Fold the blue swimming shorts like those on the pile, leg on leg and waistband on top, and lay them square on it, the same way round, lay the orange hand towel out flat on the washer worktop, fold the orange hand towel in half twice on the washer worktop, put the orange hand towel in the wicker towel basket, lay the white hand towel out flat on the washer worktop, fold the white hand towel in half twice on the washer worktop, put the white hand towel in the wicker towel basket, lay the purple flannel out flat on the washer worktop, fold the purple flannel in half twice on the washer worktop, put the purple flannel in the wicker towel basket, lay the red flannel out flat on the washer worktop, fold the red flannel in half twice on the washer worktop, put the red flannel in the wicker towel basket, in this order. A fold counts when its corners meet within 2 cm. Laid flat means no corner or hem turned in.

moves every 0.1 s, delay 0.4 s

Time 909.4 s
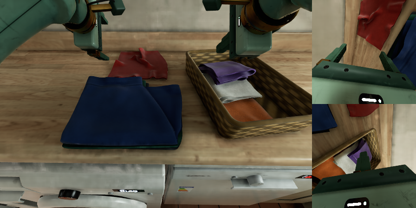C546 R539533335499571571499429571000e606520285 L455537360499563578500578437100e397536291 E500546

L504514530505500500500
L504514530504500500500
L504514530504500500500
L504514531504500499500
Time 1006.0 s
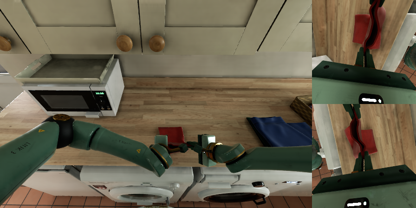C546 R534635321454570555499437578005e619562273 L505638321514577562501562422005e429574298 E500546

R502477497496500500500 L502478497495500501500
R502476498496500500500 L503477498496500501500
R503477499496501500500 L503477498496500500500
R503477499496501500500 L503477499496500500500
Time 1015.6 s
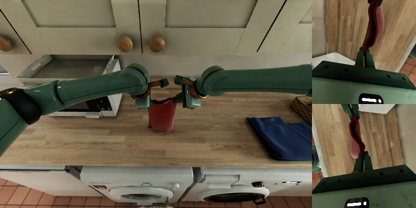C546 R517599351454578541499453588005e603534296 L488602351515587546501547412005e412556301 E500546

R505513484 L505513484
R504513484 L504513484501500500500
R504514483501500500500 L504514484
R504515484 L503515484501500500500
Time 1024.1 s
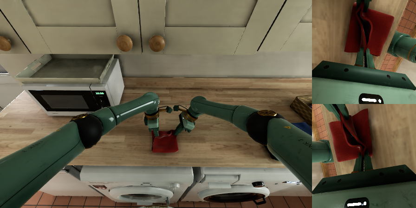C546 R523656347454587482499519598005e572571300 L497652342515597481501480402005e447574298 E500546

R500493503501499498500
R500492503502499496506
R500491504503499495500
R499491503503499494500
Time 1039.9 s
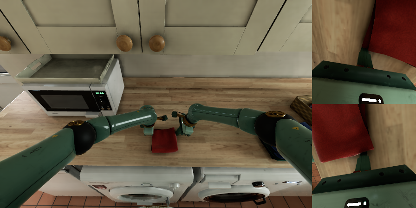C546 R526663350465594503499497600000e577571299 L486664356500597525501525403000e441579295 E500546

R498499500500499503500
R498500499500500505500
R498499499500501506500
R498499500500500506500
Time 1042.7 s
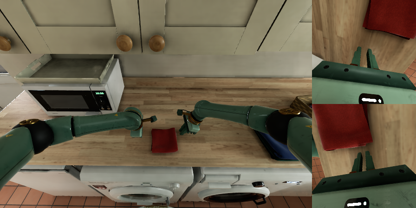C546 R532657350466594500490497599011e583566299 L473649346507592538501538408018e409575292 E500546

R499487496501489494505 L484493479504501499504
R498490496501489495500 L486495480503500498500
R497492497501489496504 L487497481503500498500
R496494497501488496500 L489498482503501499500
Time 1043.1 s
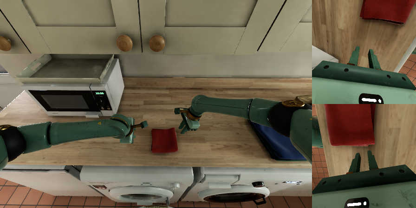C546 R531650348474596496474497597022e583561301 L465644337510589545501545411027e396573285 E500546

R495494497501487496505 L490498482503501500505
R493495496501487497500 L490499482503500500500e487497488
R492495496501487497505 L490499482502500499503
R491496496501486497500 L491499482502500499500
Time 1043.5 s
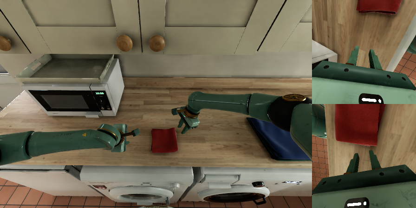C546 R530647347481598494458498591031e581558303 L460642329512586549501549413031e388573278 E500546

R490496496502486497504 L491500483502500500500
R489496497502487497500 L491499484503501500500
R488497497501487497503 L492499484503501499504
R489498497501488498500e489496504 L494499485
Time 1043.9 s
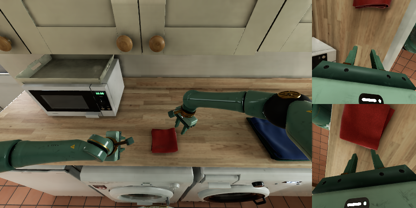C546 R527645346487599492440499580041e578557304 L456642321513584552501552415039e383573273 E500546

R491499497501491498500 L496500488501500500500
R494499498501493498500 L497500491502500500500
R495499498501495499500 L498500494
L499500496
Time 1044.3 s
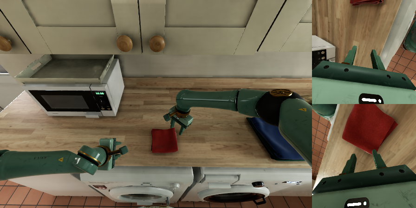C546 R523644344492599493427499569048e574557305 L452642315514583555501555417043e379572268 E500546

R499500499500499500503
R500500500
hold
hold
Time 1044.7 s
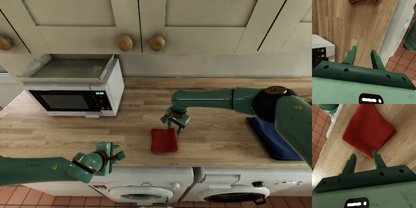C546 R520644343495600494421500562048e571555306 L451641311514581556501557418043e377572265 E500546

L500499500
hold
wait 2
R497500499501496500500
R493500498502492499503
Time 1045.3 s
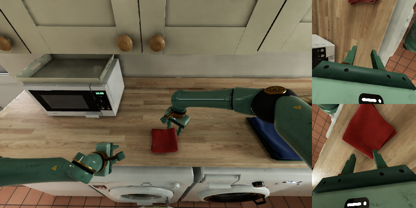C546 R520644344495600493421500561051e571555306 L451641311514582556501557418043e377572265 E500546

R490502496502488499500
R488504496502485499503
R488506496502484499500
R489507496502484499500
R490508496503484499500
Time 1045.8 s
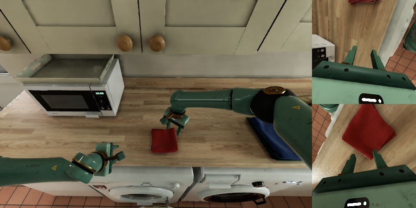C546 R518644343496600495416500555054e569556307 L451641311514582556501557418043e377572265 E500546

R491509497503484499503
R491511497502484499500
R492512497501485499500
R493512497501487500500
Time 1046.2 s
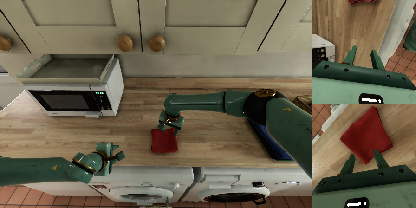C546 R513647341499600497406500533055e565559306 L451641311514582556501557418043e377572265 E500546

R495512497501489500500
R497511498500491500500
R498508499500494500500
R499504500
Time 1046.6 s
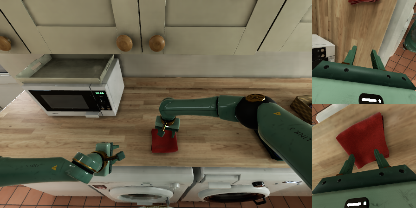C546 R509652340500600499401500511058e561563305 L451641311514582556501557418043e377572265 E500546

R500501499
hold
hold
hold
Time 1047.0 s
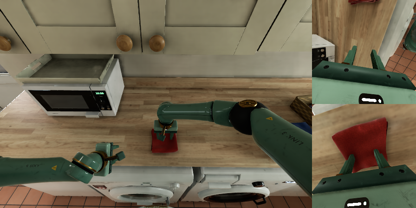C546 R508656340500600500400500499058e559566304 L451641311514582556501557418043e377572265 E500546

R500500500
R500501500
hold
hold
R500501499
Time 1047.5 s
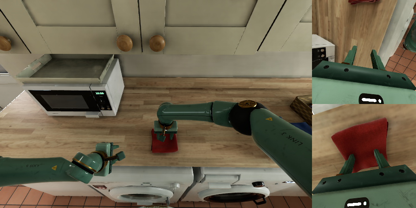C546 R508656340500600500400500499058e559566304 L451641311514582556501557418043e377572265 E500546

hold
hold
hold
R500500500500504500500
R500501500500509500500
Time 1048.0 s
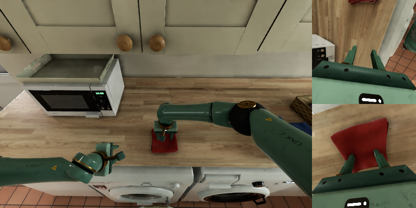C546 R508657340500600500400500499058e559566304 L451641311514582556501557418043e377572265 E500546

R500501500500513500500
R500500499500516500500
R500500499500518500500
R501500500500518500500
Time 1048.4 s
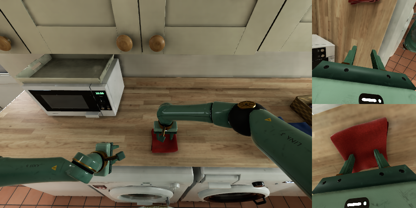C546 R508657340500600500400500504058e558566304 L451641311514582556501557418043e377572265 E500546

R500500500500518500500
R500501499500518500500
R500501499501518500500
R500501499501517500500
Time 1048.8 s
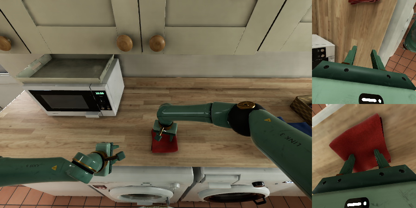C546 R508658340500600500404500527058e558566304 L451641311514582556501557418043e377572265 E500546

R500500499500517500500
R500501499500518500500
R500501499500518500500
R500501499500517500500
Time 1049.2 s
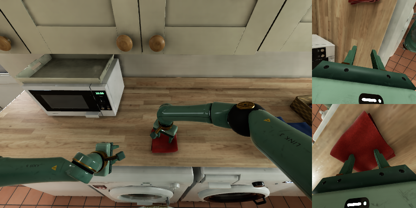C546 R508658339500600500415500552058e558566304 L451641311514582556501557418043e377572265 E500546

R500501499500517500500
R500501499500518500500
R500500499500518500500
R501500499500518500500
